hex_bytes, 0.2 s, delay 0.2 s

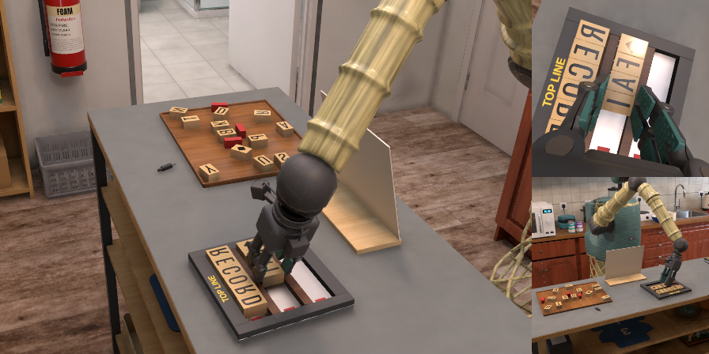R 37 697 907, -18 91 38, 90 0 43, 41. Base. Camera 752, 2 51 86, 100 -4 0

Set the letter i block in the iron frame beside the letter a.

7FE8047F98047FA80380C800800800
